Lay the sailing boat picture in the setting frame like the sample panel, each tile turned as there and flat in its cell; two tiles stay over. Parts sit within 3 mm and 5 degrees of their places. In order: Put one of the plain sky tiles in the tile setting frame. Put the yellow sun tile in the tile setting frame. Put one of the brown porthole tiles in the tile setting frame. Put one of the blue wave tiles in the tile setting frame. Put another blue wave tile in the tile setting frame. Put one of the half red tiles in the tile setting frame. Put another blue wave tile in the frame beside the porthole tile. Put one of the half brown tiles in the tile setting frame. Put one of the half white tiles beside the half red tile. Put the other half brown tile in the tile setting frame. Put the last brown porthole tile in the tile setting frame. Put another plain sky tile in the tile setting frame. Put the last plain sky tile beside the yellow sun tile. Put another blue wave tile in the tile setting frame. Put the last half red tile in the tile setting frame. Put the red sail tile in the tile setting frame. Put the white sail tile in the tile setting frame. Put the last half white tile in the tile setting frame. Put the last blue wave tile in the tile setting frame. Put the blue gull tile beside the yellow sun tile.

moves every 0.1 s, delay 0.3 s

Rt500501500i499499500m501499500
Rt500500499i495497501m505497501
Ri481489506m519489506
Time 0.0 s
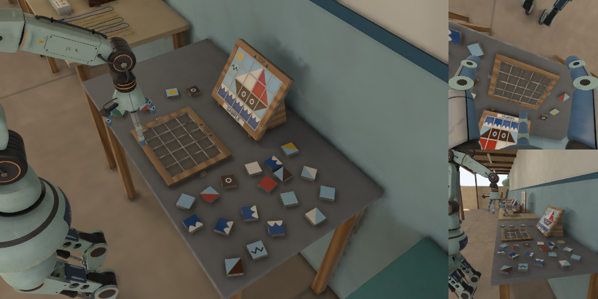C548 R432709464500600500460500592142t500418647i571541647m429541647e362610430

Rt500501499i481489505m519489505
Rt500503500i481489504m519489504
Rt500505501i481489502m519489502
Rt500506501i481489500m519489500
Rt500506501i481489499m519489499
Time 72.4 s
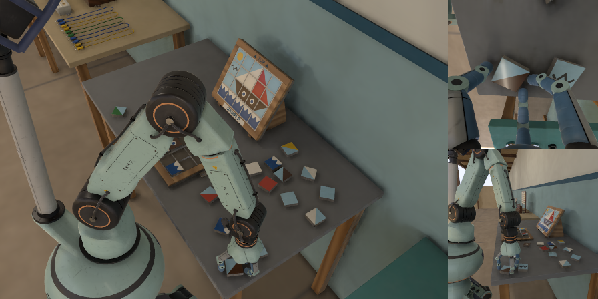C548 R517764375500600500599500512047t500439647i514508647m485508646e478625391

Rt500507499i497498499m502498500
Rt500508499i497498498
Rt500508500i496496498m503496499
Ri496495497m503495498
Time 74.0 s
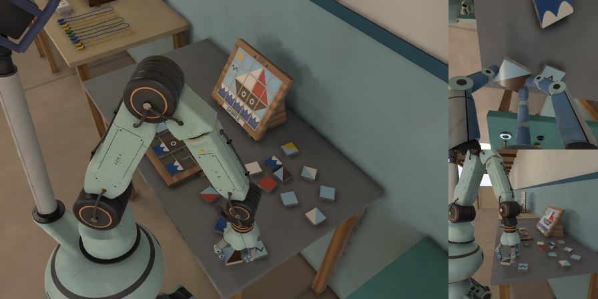C548 R513753382500600499597500525038t500447647i512507647m488507647e468619395

R475500551501470500500
R475500551501470500500
R474500552501470501500
R474500552501470501500
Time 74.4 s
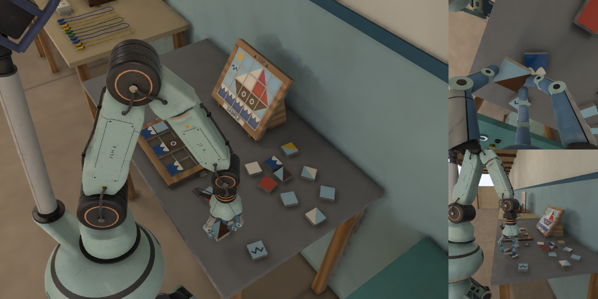C548 R502752404501600498577500564038t500447647i512507647m488507647e457616403

R475500552501470501500
R474500553501469501500
R474500553501470501500
R474500552501470501500
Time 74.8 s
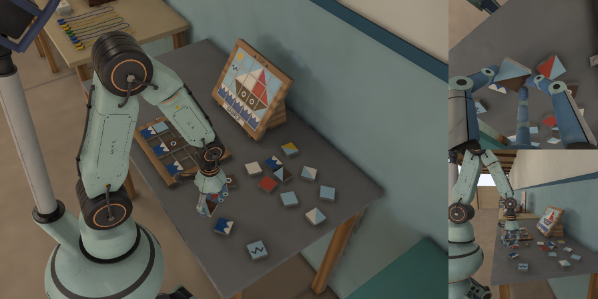C548 R491752426501600498540501591037t500447647i512507647m488507647e451615409

R474500553501470501500
R474501553501470501500
R475502551501471501500
R477503546502473501500
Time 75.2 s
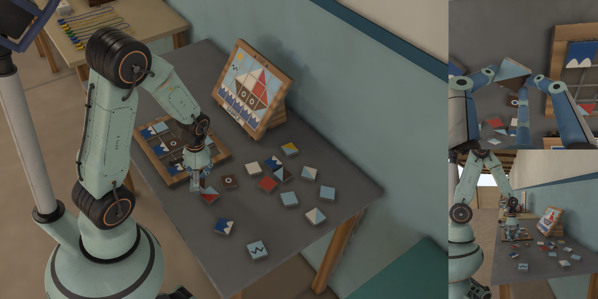C548 R479752449502600499495501600037t500447647i512507647m488507647e448615415

R481504538501477501500
R488504526501485501500
R494504514501493501500
hold
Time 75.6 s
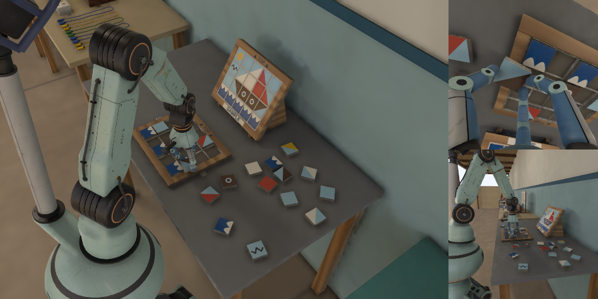C548 R469753470502600500455501589037t500447647i512507647m488507647e447618424

R499500501501499500500
R500500500
hold
hold
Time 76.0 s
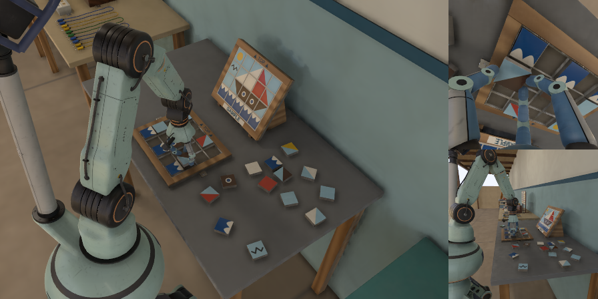C548 R466754475501600500446500584037t500447647i512507647m488507647e447621429

R501503503
R501507505500500499500
R501511504
R500513502500500499500
R500510500
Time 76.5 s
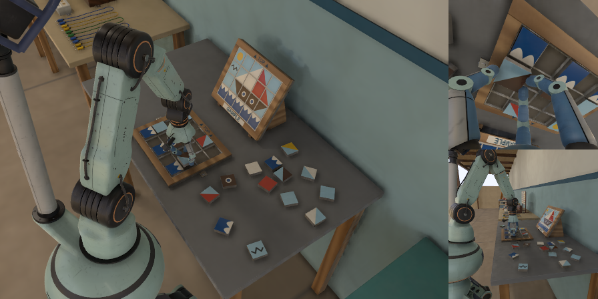C548 R466755476501600501445500584037t500447647i512507647m488507647e447621430

R500507499
hold
R500501500
hold
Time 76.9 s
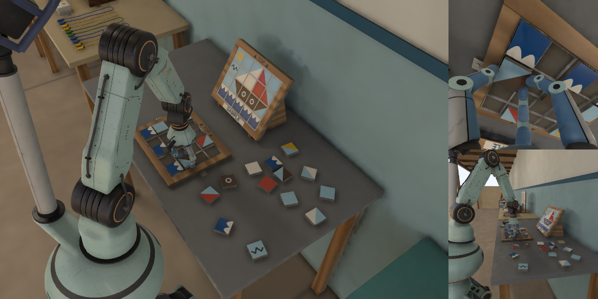C548 R467760477502600501445501584037t500447647i512507647m488507647e448623434

Rt500501499i500499500m500500499
Rt500489500i505502500m498501500
Rt500480498i507504500m496502500
Rt500478496i508504499
Rt500492499i506503500m499501500
Rt500505501i500500501
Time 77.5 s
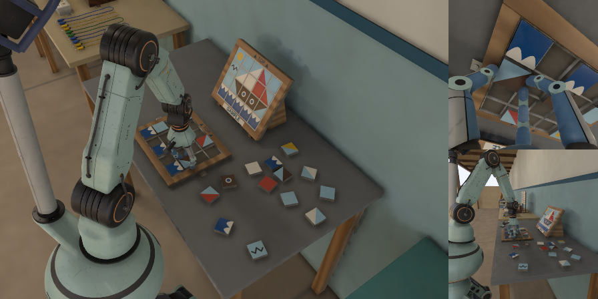C548 R467760477503600501445501584040t500444647i512507647m488507647e449624434

Rt500510502i497498501
Ri496498500
Rt500504500
hold
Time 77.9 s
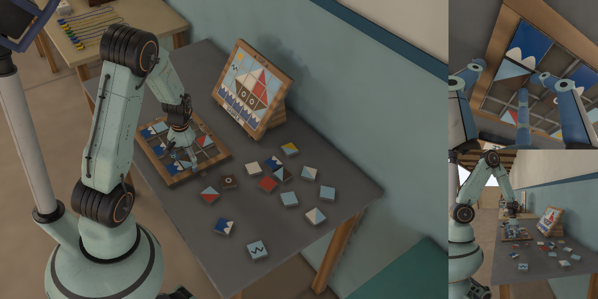C548 R467760477503600501445501584058t500429646i519511646m485509647e449624434

Rm500500499
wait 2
R499488502m499500500
R500478502
R504481500
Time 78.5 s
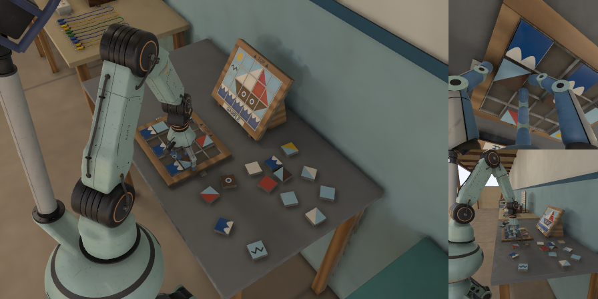C548 R467760477503600501445501584050t500437646i516509647m486509646e449624434

R512491497500498500500
R527496496499496500500
R541497495499493500500
R551498494500491500500
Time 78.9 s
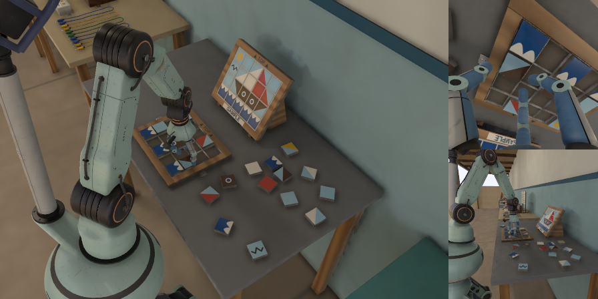C548 R468753477503600501445500583050t500437646i516509647m485509646e447621430

R558499492500490500500
R561500492499490500500
R561501492499490500500
R560501493499490499500
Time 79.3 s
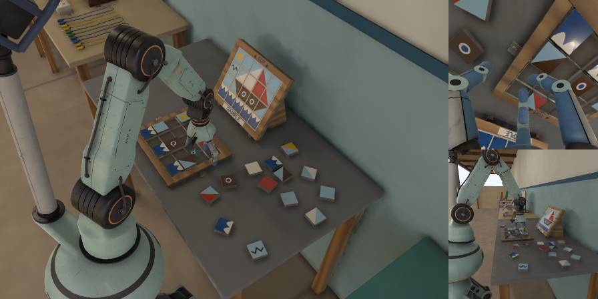C548 R487752475502600501436500577050t500437646i516509647m485509646e453622429

R560500493500490499500
R560500493500490499500
R560501492499490499500
R560501492499490500500
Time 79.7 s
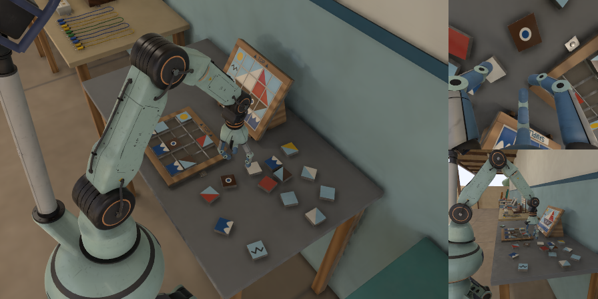C548 R514752471501600501424500565050t500437646i516509647m485509646e465628430

R560501493500489500500
R561503493500489499500
R560504493499490499500
R554507494499491499500
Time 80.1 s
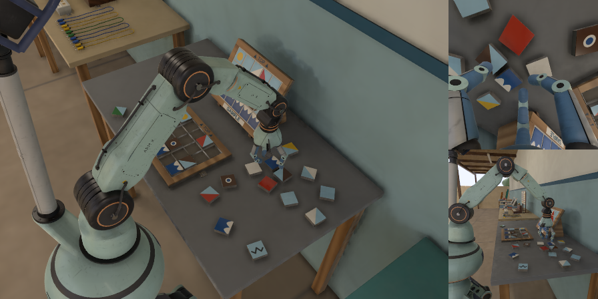C548 R541752468499600500415499553050t500437646i516509647m485509646e479638430

R544510495500493499500
R528510497500495499500
R515509498
R505505500
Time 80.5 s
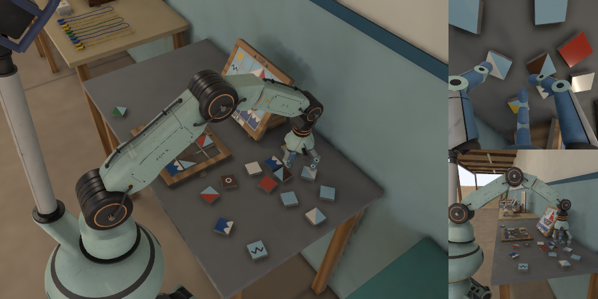C548 R565754465499600499408500539050t500437646i516509647m485509646e494653430

hold
hold
R500500500
hold
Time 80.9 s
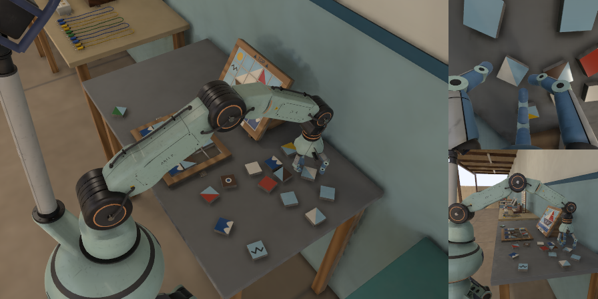C548 R571757464500600499407500536050t500437646i516509647m485509646e499661430

R500504502501499500500
R499507503
R499510502
R499512501
R500511501
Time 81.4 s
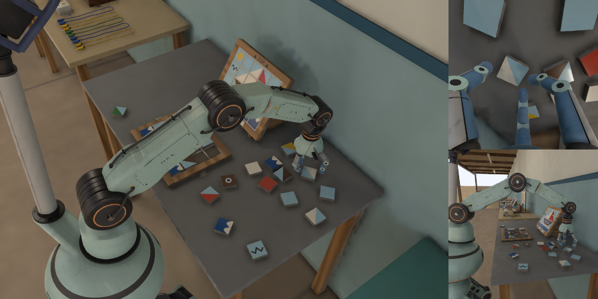C548 R571758465500600500407500536050t500437646i516509647m485509646e499661430

R500507501
R500503500
hold
hold
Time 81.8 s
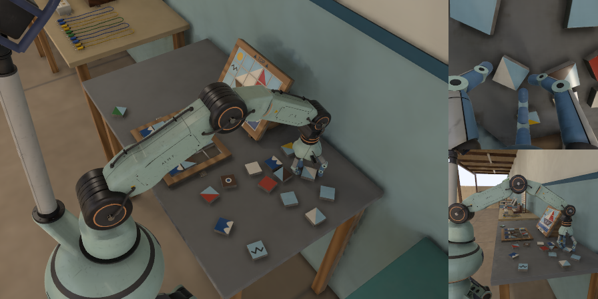C548 R571763465500600500406500535050t500437646i516509647m485509646e500663431

R500500500t500511500i496498500m503498500
hold
hold
Rt500504500
Rt500505501i499499500m502499500
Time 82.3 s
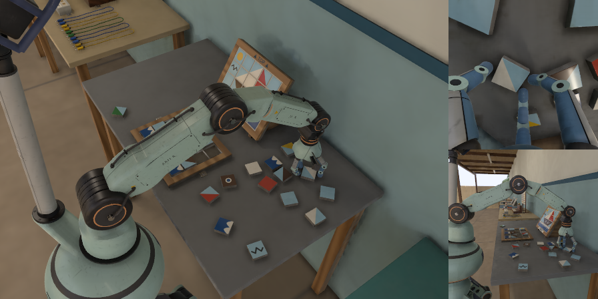C548 R571763465500600500406500535048t500439646i515509647m485508646e500664431

Rt500507501i498498500m503498500
Rt500508501i498497499m504497500
Rt500508500i497496498m504496499
Rt500507499i497495497m504495498
Rt500507498i497494496m504494496
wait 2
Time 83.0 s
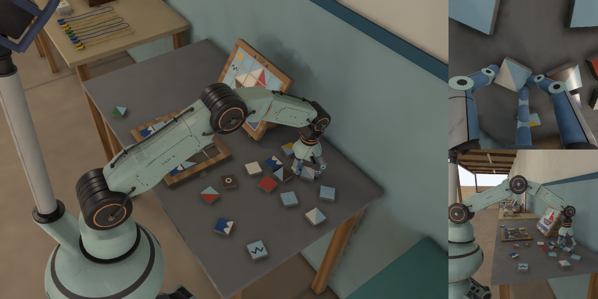C548 R571763465500600500406500535038t500448647i512508647m489508648e500664431

R500490500
R500481500
R497479502500503500500
R493481504500509500500
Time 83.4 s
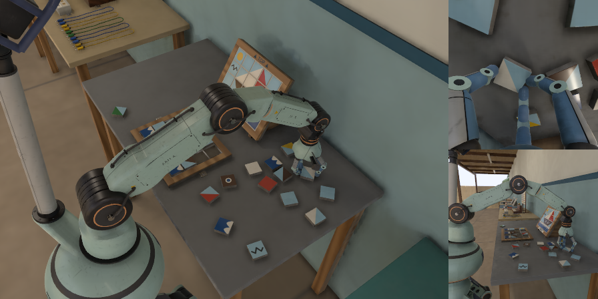C548 R571763465500600500406500535037t500447646i512506646m490507646e500664431

R483485509500520500500
R473488515500531500500
R465493519500538500500
R460496521500542500500
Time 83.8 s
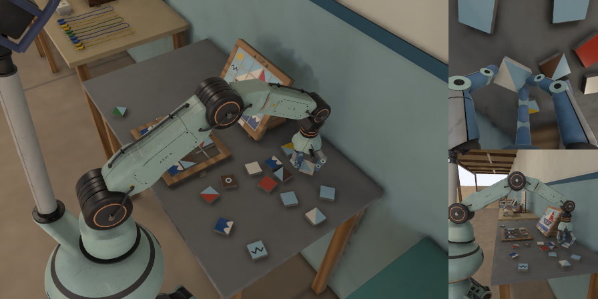C548 R568755466500600500411500545037t500447646i512506646m490507646e498659430

R459498521500543500500
R459499521500542500500
R460500520500539500500
R459500521501538501500
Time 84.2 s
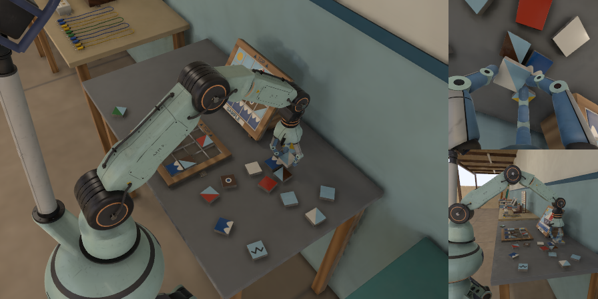C548 R552752475501600500451501587037t500447646i512506646m490507646e489649434

R460500521501535501500
R460500521500533500500
R459499522500531500500
R459499522500529501500
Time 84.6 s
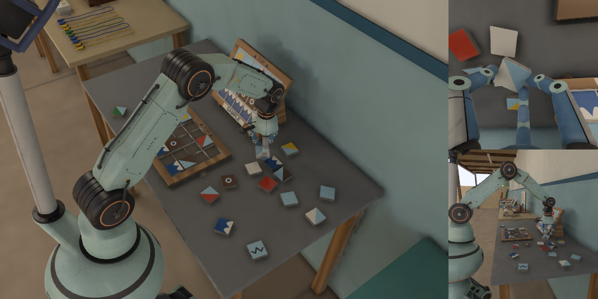C548 R534752484501600500508500600037t500447646i512506646m490507646e479643437

R459500521500527501500
R459500521500525501500
R460500521500522500500
R460500521500520500500
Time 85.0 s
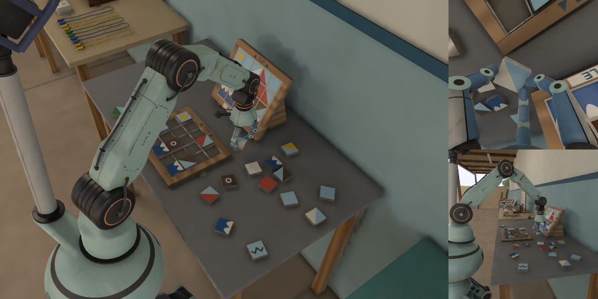C548 R516752494501600499552501585037t500447646i512506646m490507646e471639441

R460500521500517501500
R461501521500513501500
R464503519500509501500
R470503516501506501500
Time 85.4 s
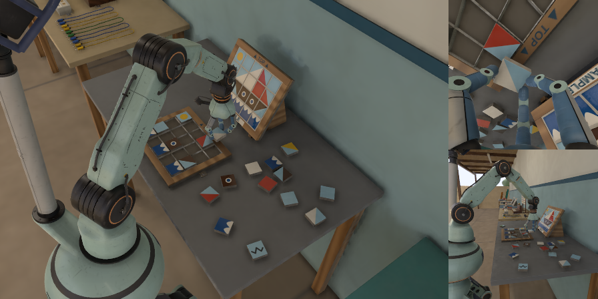C548 R498752503501600498577500564037t500447646i512506646m490507646e463637445

R481503510501503500500
R490503505500501500500
R496502502
hold
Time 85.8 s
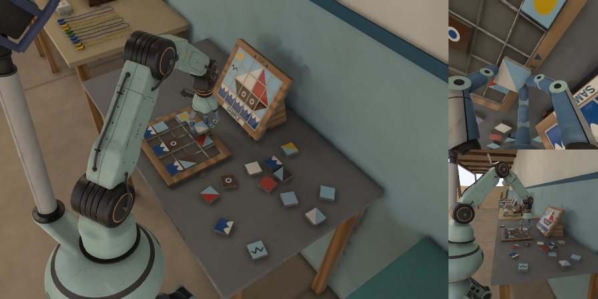C548 R484753511500600498584501554037t500447646i512506646m490507646e456637449

hold
hold
R500503499500500501500
R500507498
R500511498
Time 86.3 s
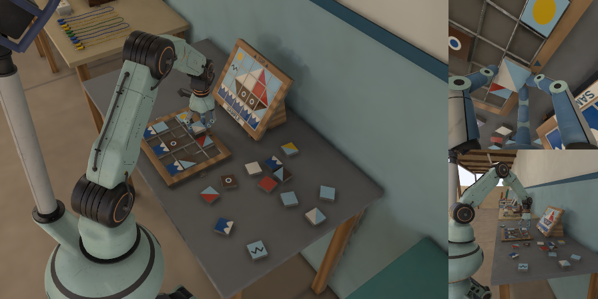C548 R482754512500600498585501553037t500447646i512506646m490507646e455638450

R500512498
R500510499
R500506500
R500503500
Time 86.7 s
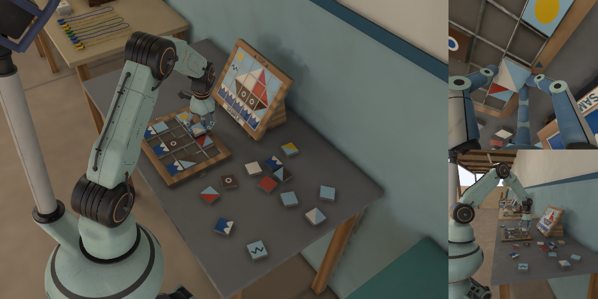C548 R482757511499600498585501553037t500447646i512506646m490507646e456639451

hold
hold
hold
Rt500485500i505503500m495503500
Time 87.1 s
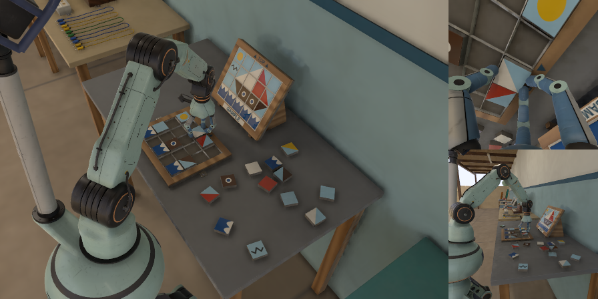C548 R482760511499600498585501553037t500447646i512506646m490507646e457640452

Rt500482498i508505499m492505499
Rt500479497
Rt500495500i503502501m497502501
Rt500505501i498499501m501499501
Rt500509502i496498501m502498501
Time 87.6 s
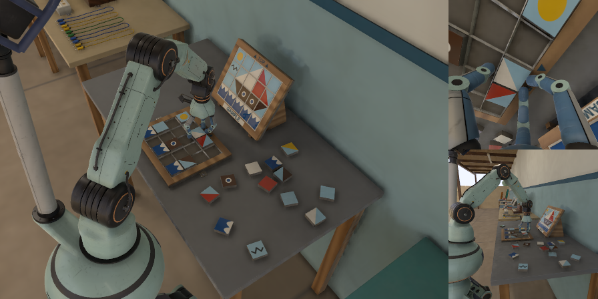C548 R482760511499600498585501553049t500436646i515508645m487508646e457640452

Rt500506501i497498501
Rt500503501
hold
Ri499500500
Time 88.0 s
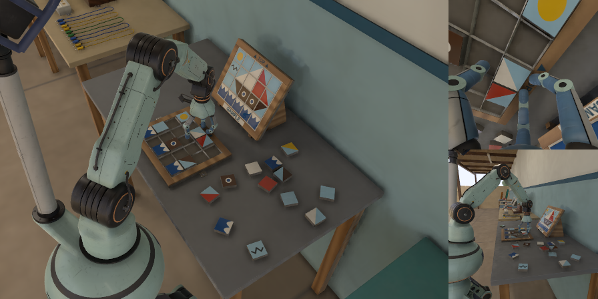C548 R482760511499600498585501553054t500433646i517509646m484510646e457640452

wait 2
R501488501
R503477501
R504481498
R507491493
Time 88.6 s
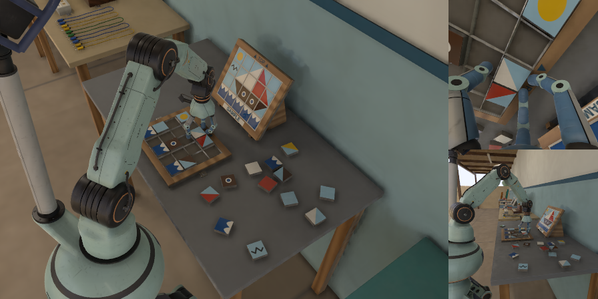C548 R482759511499600498585502553050t500436647i515509647m485509646e457640452

R520496486500499500500
R534497479
R544498474500499500500
R549499470500498500500
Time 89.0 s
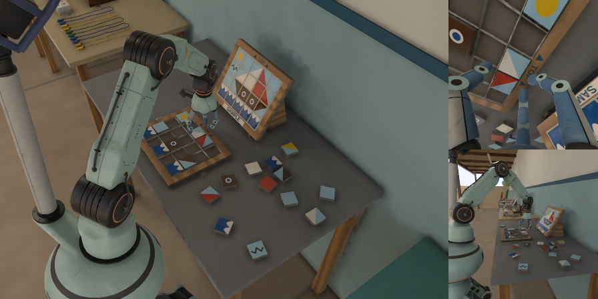C548 R485752509499600498584501553050t500436647i515509647m485509646e456637449

R550500469
R551500469500499499500
R550500469500498499500
R550500469
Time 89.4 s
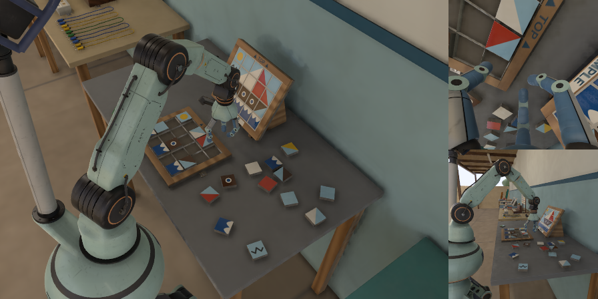C548 R505752497499600499583501556050t500436647i515509647m485509646e464636443

R551500468500498500500
R551501469
R551502469499499499500
R550504469499498499500
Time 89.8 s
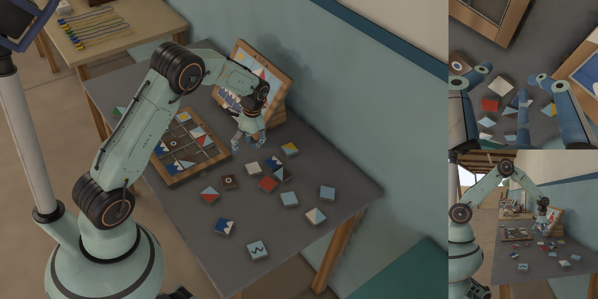C548 R527752483499600499582501557050t500436647i515509647m485509646e474638438

R545507472500498499500
R537509477
R524510486
R511509493
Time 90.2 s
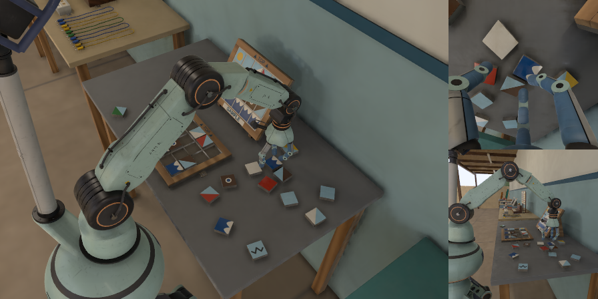C548 R550753469499600499580501560050t500436647i515509647m485509646e485644432

R503505498
R501502499
hold
hold
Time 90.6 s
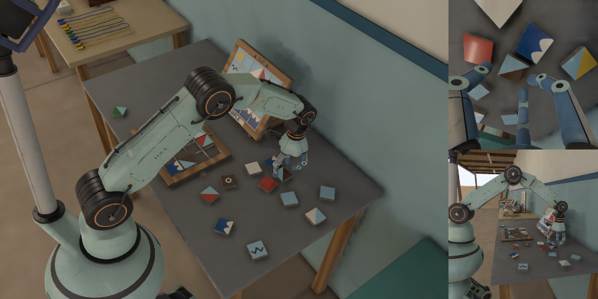C548 R559757464499600499580501560050t500436647i515509647m485509646e492651430

R501504501500499500500
R501508502
R501511502501499499500
R501513501
R500511500500500500500
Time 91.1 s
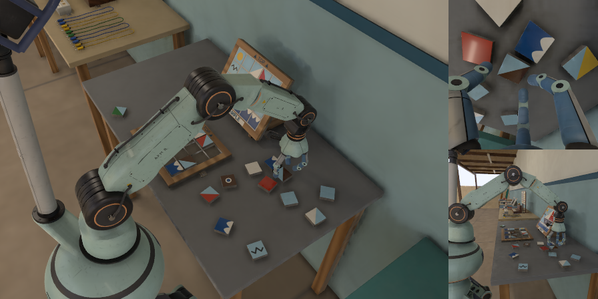C548 R559758464500600499580501561050t500436647i515509647m485509646e493651430

R500508500
hold
R499501500t500497500
Rt500499500
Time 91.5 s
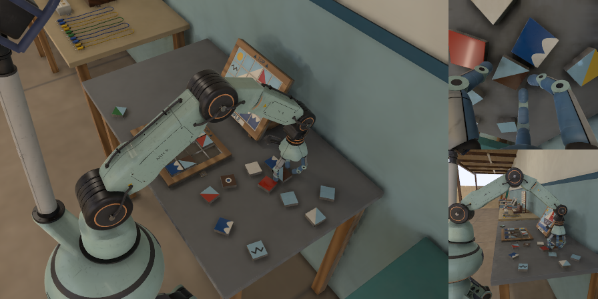C548 R559763464500600500579500561050t500437647i515509647m485509646e494654431

R500500500t500500499
Rt500501500
Rt500512500i497498500m503498500
hold
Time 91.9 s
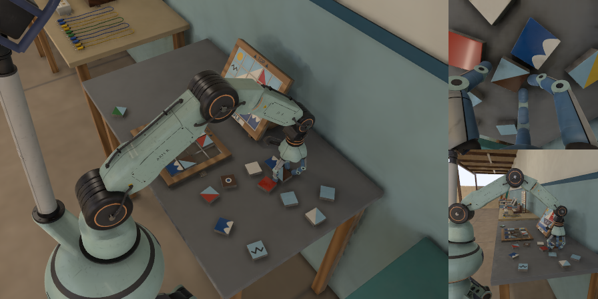C548 R559764464500600500579500561051t500435647i515509647m485509646e494654431

Rm503498500
Rt500504500
Rt500505500i498499500m502499500
Rt500506500i497498500m503498500
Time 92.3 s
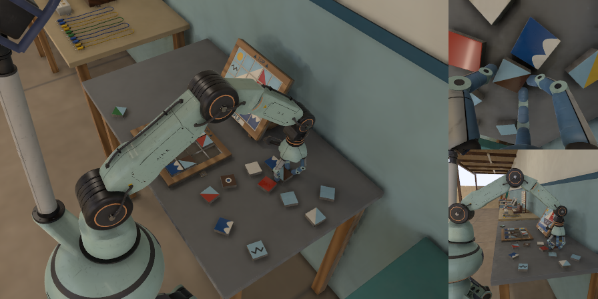C548 R559764464500600500579500561041t500445647i513508647m487508647e494654431

Rt500507499i496497499m503497499
Rt500508499i496496498m503496499
Ri496495497m503495498
Ri497494496m503494497
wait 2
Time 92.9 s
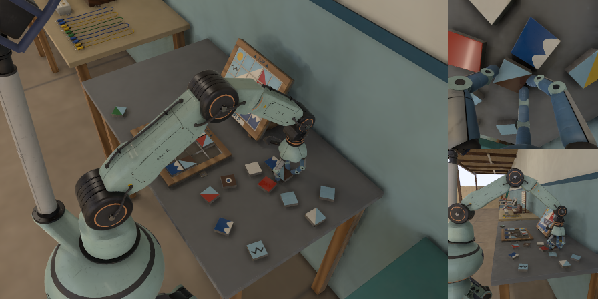C548 R559764464500600500579500561038t500448646i511508647m488508647e494654431

hold
R500490500
R499481500
R496478501
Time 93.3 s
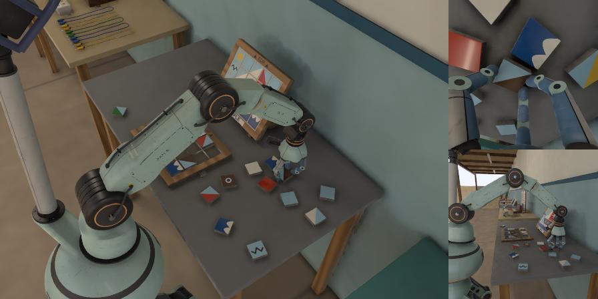C548 R559764464500600500579500561037t500447646i511507646m489507647e494654431

R491481504
R477483510500501500500
R463487516
R453492519
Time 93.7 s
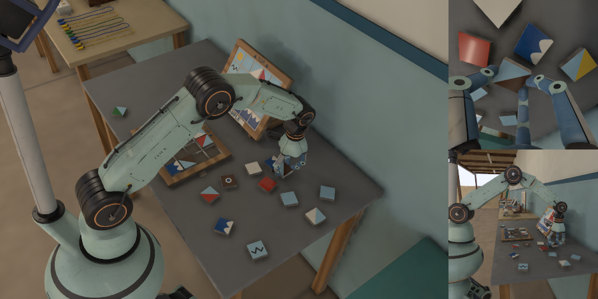C548 R558756465500600500579500561037t500447646i511507646m489507647e492651430

R448496522499501501500
R447498522
R446499522500501500500
R445500523500502500500
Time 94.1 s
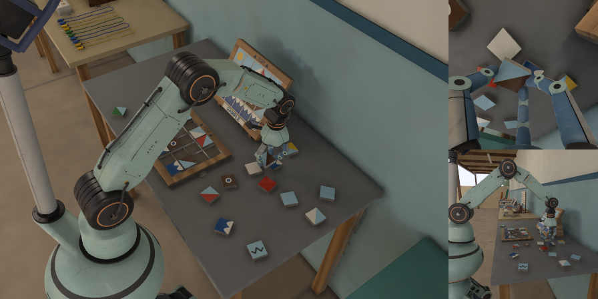C548 R541752472501600500580499560037t500447646i511507646m489507647e482641432

R445500522
R446499522500501501500
R446499522500501501500
R446500522500501501500
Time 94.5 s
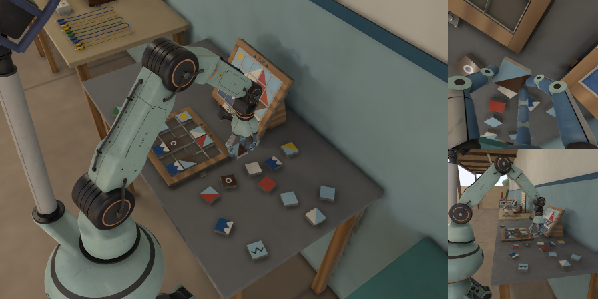C548 R517752482502600499581499558037t500447646i511507646m489507647e470634435

R447500522500501501500
R447499522500501501500
R446500523500501501500
R445501523500501501500
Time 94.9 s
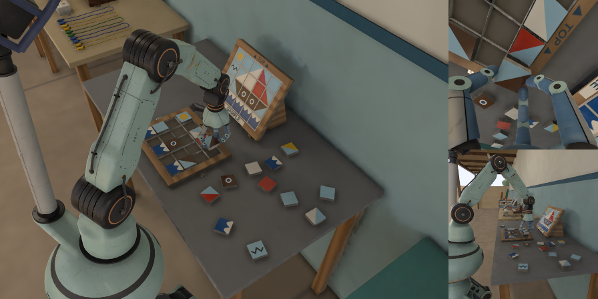C548 R492752492501600499582500557037t500447646i511507646m489507647e459630438

R448502521500501501500
R453503519500501501500
R459503517500501501500
R474503511
